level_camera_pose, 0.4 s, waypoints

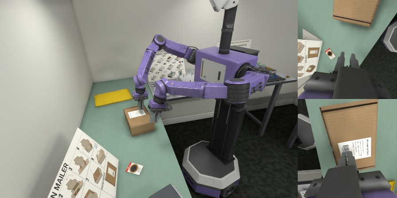R -104 644 964, -7 99 -10, -93 -11 -35, 9. L -15 584 739, -29 95 -11, 89 31 33, 20. Base. Camera 1555, -4 51 86, 100 7 0
R474661491493599490407489465009 L496646435471595489589531533020 B500500500

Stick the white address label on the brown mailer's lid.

R468650508493599490407489465080 L496646435471595489589531533080
